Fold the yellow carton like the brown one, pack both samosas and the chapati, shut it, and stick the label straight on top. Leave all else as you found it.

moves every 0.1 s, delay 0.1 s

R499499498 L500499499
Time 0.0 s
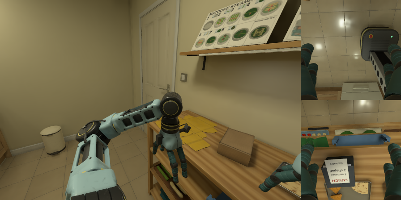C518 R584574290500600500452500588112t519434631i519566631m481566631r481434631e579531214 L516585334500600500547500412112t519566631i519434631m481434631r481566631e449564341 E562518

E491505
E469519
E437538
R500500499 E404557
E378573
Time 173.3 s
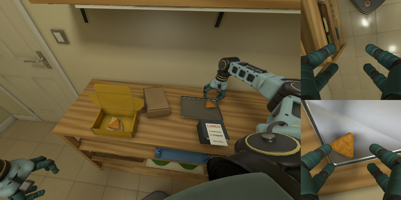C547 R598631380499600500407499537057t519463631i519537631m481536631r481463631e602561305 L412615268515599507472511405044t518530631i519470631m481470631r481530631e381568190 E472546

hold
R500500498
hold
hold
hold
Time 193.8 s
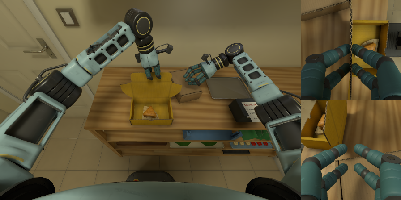C555 R550609361422561491488500599009t519487631i519512631m481513631r481487631e594573289 L506590347526597501501501400000t518506631i519493630m481493631r481506631e435563301 E500554

hold
hold
R486502496
R474505493
R471505488e503508494
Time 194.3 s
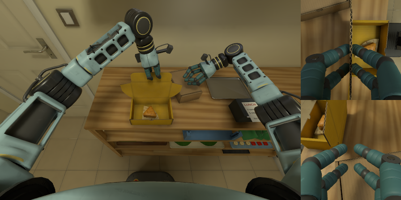C555 R546610360422562491488500599009t519487631i519512631m481513631r481487631e594575288 L506590347526597501501501400000t518506631i519493630m481493631r481506631e435563301 E500554

R477503482t500498500i500503500m500502500r500498500
R487501475500503500500
R493501469500505500500t500494500i500507500m500506500r500494500
R492500467500507500500t500491500i500508500m500508500r500492500
R487499468500508500500i500506500m500506500r500494500
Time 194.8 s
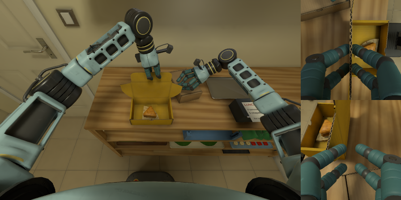C555 R540611352422562494492500600016t519484630i519517631m481516631r481483631e603579279 L506590347526597501501500400000t518506631i519493630m481493631r481506631e435563301 E500554

R478499474500506501500t500485500i500510500m500510500r500490500
R471499482i500506500m500506500r500494500
R466499490t500489501 L499500499500499500500
R465499495t500499501i500496500m500496500r500504500
R467500500
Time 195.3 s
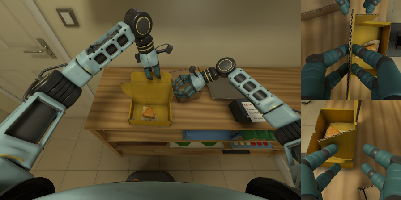C555 R530611344421562499499500600039t518470631i519526631m481526631r481474631e605581275 L506590347526597501501500400000t518506631i519494630m481493632r481506630e435563302 E500554

R471500503500500500500t500510500i500490500m500490500r500510500 L499500499
R477499506t500503500i500496500m500495500r500504500
R483499507t500497500i500496500m500495500r500504500
R488499506t500495500i500496500m500495500r500504500
R492499505i500496500r500504500
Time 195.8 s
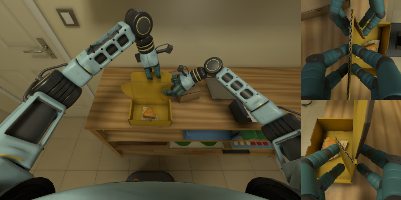C555 R520611346421561499498500600029t518473631i519518631m481517631r481482631e600582279 L506590347526597501501500400000t518506631i519493630m481493632r481506630e435563301 E500554

Ri500496500m500495500r500499500
Ri500496500m500495500
Ri500496500m500495500
Ri500496500m500495500
Ri500496500m500495500
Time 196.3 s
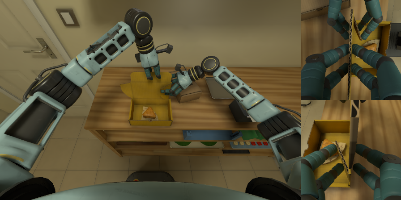C555 R519611347421562499499500600024t518471631i519512631m481510631r481481631e599582280 L506590347526597501502500400000t518506631i519493630m481493632r481506630e435563301 E500554

Ri500496500m500495500
Ri500496500r500501500
Ri500496500m500500499
Rt500501500i500499500m500498499r500502500 Lt500483491i500526484m500530481
R499500499t500507499i500492496m500490495r500511496
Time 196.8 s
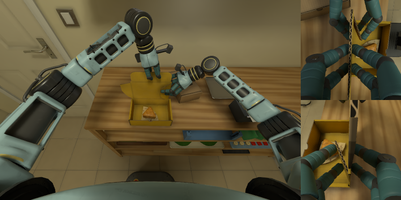C555 R519611347421562499499500600020t518471631i519508631m481506631r481480631e599582280 L506590347526597501502500400000t518506631i519493630m481493632r481506630e435563301 E500554

Rt500513497i500484492m500482491r500519493
Rt500515496i500480488m500478487r500523490
Rm500481489
Rt500505498i500485491m500483490
Rt500502499i500493495m500492494r500514494
Rt500498501i500508500m500509500r500502498
Rt500495502i500519502m500521502r500494500
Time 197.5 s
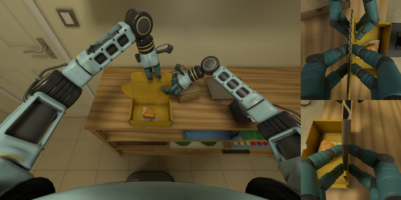C555 R518611347421562499499500600007t518482629i519505629m481503629r481485630e599583280 L506590347526597501502500400000t518506631i519493630m481493632r481506630e435563301 E500554

Ri500520502m500521502r500492501
Rt500496502i500515502m500516502r500491502
R501499499t500496501i500509500m500509500
R508499498i500504500m500504500
R518500497t500497500m500503500r500498500e510495495 Lt500487493i500520488m500523486r500481489
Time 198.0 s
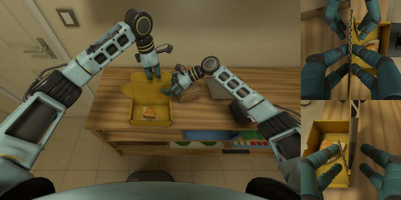C555 R519611347421561499499500600034t518474631i519525631m481524631r481476631e599582280 L506590347526597501502500400000t518506631i519493630m481493632r481506631e435563301 E500554

R527500496 Lt500495498i500507497m500508496r500493497
R533499497m500501500 L499499499t500501500i500499500m500499500r500501500
R537499499t501501500 Lt500503500i500497500m500497500r500503500
R541499501t500501500m500499500r500502500 L499499499t500505500i500496500m500496500r500505500
R544500501t500506498i500492498m500491498r500509497 Lt500515500i500485500m500485499r500515500
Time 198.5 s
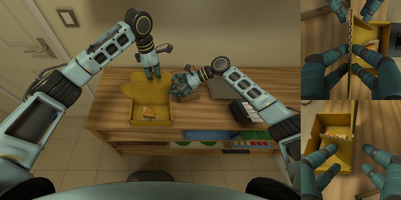C555 R532611346421561499499500600037t519472631i519525631m481526631r481474631e606580275 L506590347526597501502500400002t518509631i519491631m481490632r481509631e435563301 E500554

R544497502500500498500t500504500i500498500m500497500r500502500 L496499498500500499500i500487500m500487499
R527484500500501492500t500506499i500492498m500492498r500508498 L478499498500501495500t500508500i500491500m500491499r500509500
R506469497500501484500t500501501i500501501m500501501r500498501 L457499498500502490500
R489459495499502479500t500503499i500495499m500495499r500505499 L440500498500503486500r500501500
R480455495500502477500t500500501i500502501m500501501r500499501 L433500498500503484500i500501500m500501500r500499500
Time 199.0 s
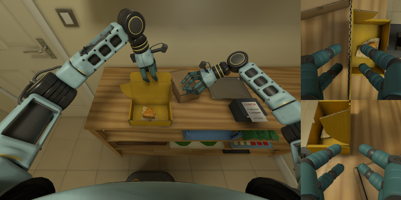C555 R543605347428570500499500600026t519478631i519520630m481520630r481480630e608574275 L497590347532595501501500400028t518522631i519478631m481478631r481522631e422567298 E500554

R473458496500502477500i500502501m500502501r500498501 L431501498499502483500t500496499i500506498m500506498r500494498
R466463496500501478500 L431502500499502482500t500497500i500503500m500503500r500498500
R456475498500501481500e467479537 L432506503499502480500t500495499i500508498m500507498r500492498
R446487499500501484500 L436513509499502480500t500497501i500502501m500502501r500498501
R440495500500500486500m500501500r500499500 L447525517499504481500t500498500i500503500m500502500r500497500
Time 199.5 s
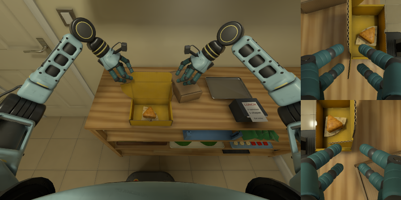C555 R531591346454589501502500600027t519478632i519522631m481521631r481479631e599565289 L469591348557582498497500400018t518518630i519484630m481483630r481516630e402575285 E500554

R439498500500500488500t500501499i500499500m500499500r500501500 L460536525499506482500t500493498i500510497m500510497r500490497
R443499500500500490500m500499500r500501500 L470544531499507482500t500496500i500503501m500503501r500497501
R447499500500500492500t500501500 L477545531499506484500t500501501i500499501m500498501r500501501
R450499499500500493500t500504499i500495498m500494498r500506498 L486532520499504489500t500495499i500507498m500507498r500493498
R453499499501500494500t500499500i500500501m500499500r500501500 L495517508t500501500i500499500m500499500r500501500
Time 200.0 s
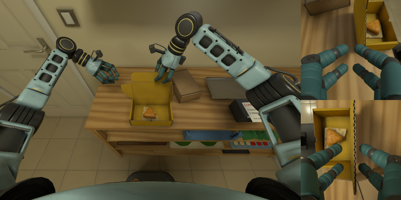C555 R507590346469595500502501600025t519479631i519521631m481521631r481480631e578560300 L454607359577563491489500401010t518514631i519488630m481486630r481512630e409577287 E500554

R467499498501500495500t500500501i500500501 L500505501t500495498i500508497m500508497r500492497
Rt500499501i500501501r500498501 Lt500502501i500496502m500497502r500504502
hold
Rm500501500
hold
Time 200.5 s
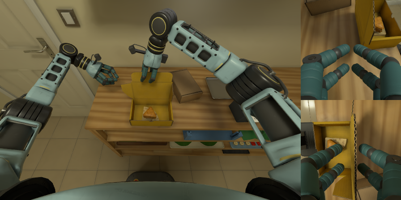C555 R496590346475597500502500600024t519480631i519520631m481519631r481480631e570558302 L453609360578562490488500401008t518513631i519489631m481488630r481511631e411577289 E500554

Rt500506500i500495500m500495500r500505500
Rm500495500
Rt500506500i500495500m500495500r500505500
R501499498t500506500i500494500m500495500r500505500
Rt500506500i500495500m500495500r500505500
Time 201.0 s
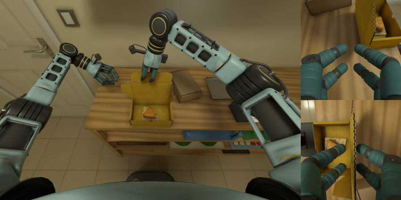C555 R496590346475597500502500600013t519486631i519515631m481515631r481485631e570559302 L453609360578562490488500401009t518513631i519487631m481487631r481512631e411577288 E500554

Rt500506500i500494500m500495500r500505500
Rt500506500i500494500m500495500r500505500
Rt500505500i500494500m500495500r500505500 L501499498
Rt500501500i500499500m500497500r500505500
R501501497t500506497i500493496m500494497r500505497
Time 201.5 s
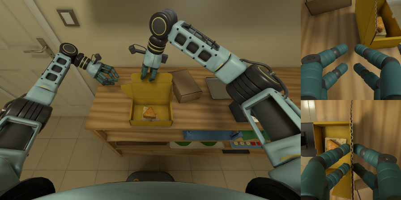C555 R496590346475597500502500600000t519493632i519509632m481509632r481492631e570558302 L453609360578562490488500401010t518513631i519487631m481487631r481512631e410577288 E500554

R501502496t500513493i500482490m500483491r500515492
Rt500519489i500473483m500474484r500523485
R501501497t500519489i500472483m500473484r500524485
Rm500474484
hold
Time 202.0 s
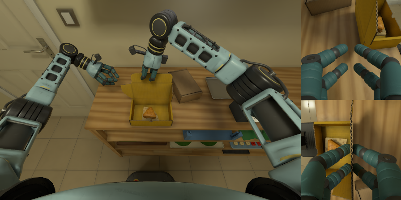C555 R496591345475597501502500600000t519495631i519508631m481508631r481495630e570559302 L453609360578562490488500401010t518513631i519487631m481487631r481513631e411577289 E500554

hold
hold
hold
L502498498
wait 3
L514502495
L526506491500499500500
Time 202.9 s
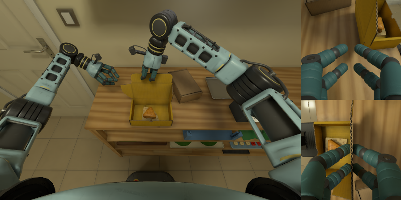C555 R496591345475597501502500600000t519495631i519507631m481508631r481495630e570559302 L454609360578562490488500401010t518513631i519487631m481487631r481513631e410577288 E500554

L528506485500498500500
L521504479t500502500i500498500m500498500r500502500e487514483
L510502473500497499500
L504500467500495499500t500506500i500494500m500494500r500506500
L506500466500493499500t500508500i500492500m500493500r500508500
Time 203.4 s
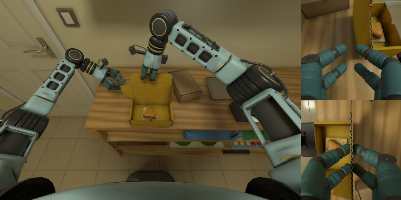C555 R496590345475597500502500600000t519495631i519507631m481508630r481495630e570559302 L462611352578562494492500400014t518515630i519485631m481485631r481515631e404584280 E500554

L512499467500492500500t500508501i500494500r500506500
L521499473500494500500t500515501i500490500m500490500r500510500
L528499480t500512501i500495500m500494500r500506500
L534499488t501512500i500496500m500495500
Ri500474484m500473483r500522487 L536499494t501499501i500504500m500504500r500496500
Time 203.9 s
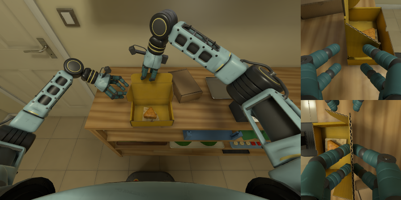C555 R496590345475597500501500600000t519494631i519507631m481508631r481495630e570559302 L470611342579562500500500400037t518528631i519475631m481475631r481525631e399587271 E500554

L534499500t500495499i500507498m500507498r500492498
L530499503t500489498i500514496m500514496r500486496
L523499506t500486496i500518493m500518493r500482493
L518499507t500490498i500514495m500513496r500487496
L513499505t500492498i500512496m500511497r500491497
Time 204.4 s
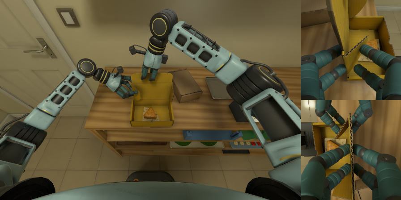C555 R496590345475597500501500600000t519494631i519507631m481508630r481495630e570559302 L481611344579562500500500400013t518517629i519488628m481489627r481508626e404589275 E500554

L508499504t500494498i500509497m500508497r500495498
Li500508497m500507497r500493496
L504500501r500492496
Li500506498m500505498r500491496
hold
Li500505499r500490496
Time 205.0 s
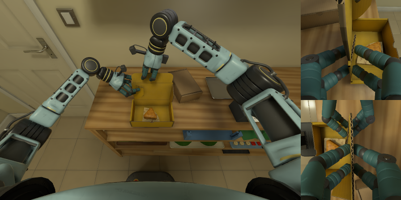C555 R497590345475597500502500600000t519495631i519507631m481508630r481495630e570559302 L483611345579562500500500400004t518512627i519491627m481492626r481508626e406589277 E500554

Lr500490495
Li500505498
hold
Lr500490495
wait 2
Lt500499500i500502499m500502499r500495497
Lt500501500i500500501m500501500r500501500
Lt500502500i500498500m500498500r500502500
Lt500504500i500497500m500496500r500503500
Lm500497500r500502500
Li500498500
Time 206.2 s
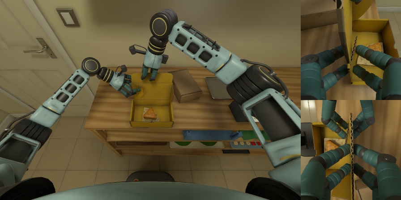C555 R496590345475597500502500600000t519495631i519507631m481508630r481495630e570559302 L483611345579562500500500400010t518515627i519489627m481489626r481511626e406589277 E500554

hold
hold
L494499499t500506502i500492502m500492502r500509503
L484499497t500510503i500489502m500489503r500514504
L472499496t500511504i500489503m500489504r500512505
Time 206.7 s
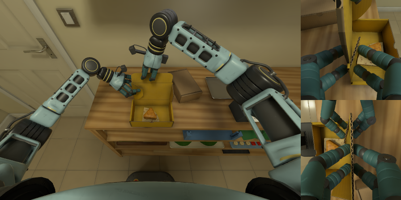C555 R496590345475597500502500600000t519495631i519507631m481508630r481495630e570559302 L482611345579562500500500400020t518520629i519484628m481485627r481516627e405589276 E500554

L462500496t500509503m500492503r500507503
L454500498t500504501i500497501m500497501r500501501
L448500501t500497499
L449501511t500494499m500499500r500499500
L455503525499500500500r500501500
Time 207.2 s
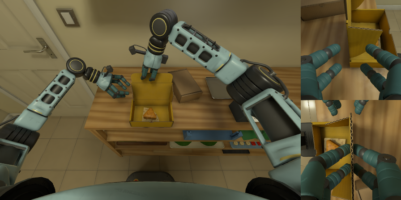C555 R496590345475597501502500600000t519495631i519507631m481508630r481495630e570559302 L464611345579562500500500400036t518528631i519476631m481476630r481524631e398586272 E500554

L469504533495497500500t500501500i500496501m500496501r500504501
L487505531488494500500t500502500r500504500
L502505522483491500500t500505500i500494500m500494500r500506500
L511505512481489501500t500504500
L514504505480489501500t500506500i500494500m500493500r500506500
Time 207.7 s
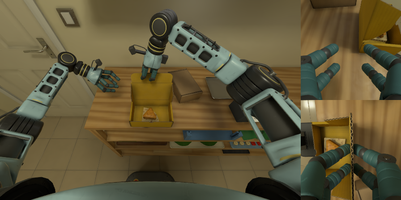C555 R496590345475597500502500600000t519495631i519507631m481508630r481495630e570559302 L455613356580560497507486401041t518529631i519471631m481471631r481529631e405583281 E500554

L515504502480489501500i500495500m500495500
L515504501479489500500t500506500i500493500m500493500r500507500
L516504501479489500500r500505500
L516504501479489500500t500507500i500493500m500493500r500507500
Ri500473483r500521488 L515504501480489500500t500505500
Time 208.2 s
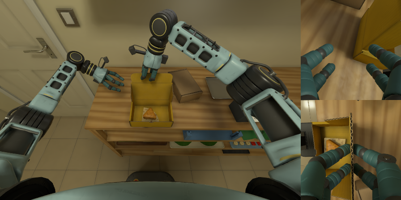C555 R496590345475597501502500600000t519495631i519507631m481508630r481495630e570559302 L461615357580559491522457413057t518536631i519464631m481463631r481536631e411582286 E500554

L515504501480489500500t500506500i500493500m500494500r500507500
L515504501480489500500t500504500
L516505500479489500500t500506500i500494500m500494500r500507500
L515504500479489500500m500495500
L515504500480489500500t500506500i500494500m500493500r500506500e513495508
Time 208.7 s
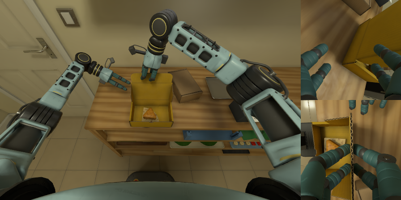C555 R496590345475597500502500600000t519495631i519507631m481508630r481495630e570559302 L468617358582555487535432435074t518545631i519455631m481456631r481545631e417582289 E500554

L516504500480489500500i500495500e513495508
L518506499480489500500t500505500i500494500m500494500r500505500
L523506498479488500500r500504500
L530508496480489500500t500503500i500497500
L539510492481489500500
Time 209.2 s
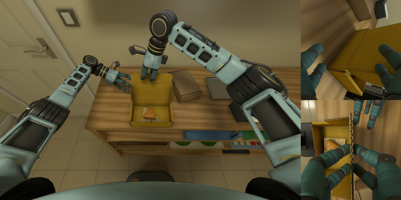C555 R496590345475597500502500600000t519495631i519507631m481508630r481495630e570559302 L475620358585550484543417465087t518552631i519448631m481448631r481552631e422582291 E500554

L546513489482490500500
L551514487482490500500
L546512486485492499500
L535509483489494499500
L522505484493496500500
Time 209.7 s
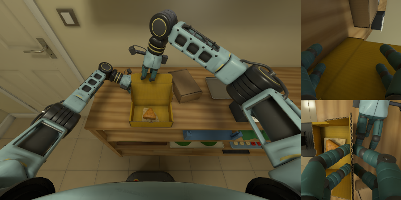C555 R496590345475597500502500600000t519495631i519507631m481508630r481494630e570559302 L495625354588545484545411494089t518553631i519448631m481448631r481552631e428588289 E500554

hold
hold
Lr500501500
hold
hold
R500500494508499500500t500521487i500469479m500470479r500526484
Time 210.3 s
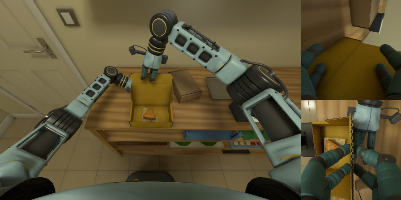C555 R496590345475597500502500600000t519495631i519507631m481507630r481494630e570559302 L498626351588545484545411500089t518553631i519448631m481448631r481552631e428590287 E500554

R501501490515499500500t500522487i500468478m500469478r500527483e519502496 Lr500502500
R501501488520499500500
R501502490522499500500
R500503492522499500500 Lr500501499
R500503494522499500500 Lr500500499
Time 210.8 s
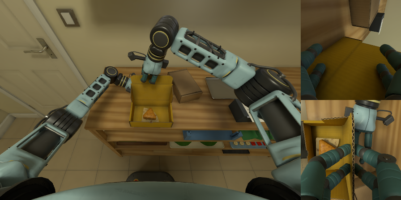C555 R496591343475594523501477597000t519495630i519508631m481507630r481494630e578560300 L499626351588545484545411499089t518553631i519448631m481447631r481554631e428590287 E500554

R500503494522500500500
R500504493523500499500 Lr500499500
R500504492523499499500t500520488i500466476m500468477 Lm500499500
R500504493523499499500
R500505493523499500500
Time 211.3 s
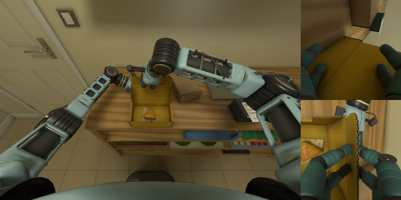C555 R496591341475582552501447585000t519497630i519509632m481507630r481494630e584562298 L499626351588545484545411499089t518553631i519448631m481447631r481553631e428590288 E500554

R501505493523499500500e510506495
R500507492523499500500e507506496
R500508491523499499500t500518489i500464475
R500510489523499499500
R500513489523500499500
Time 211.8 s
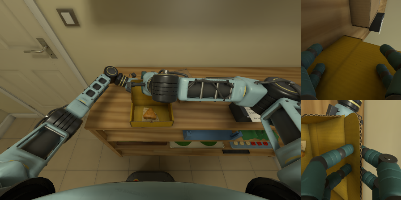C555 R496592338475560576501422563000t519498629i519510632m481508631r481495630e586565297 L498626352588545484545411499089t518553631i519448631m481447631r481553631e428590288 E500554

R500517489523500499500t499517490r500526484
R500521491522499499500
R500524494522499499500
R500525496520500499500t500515491i500473484m500475485r500522486e494517496
R500521495t500506497i500491497m500491496r500508496 L499500499
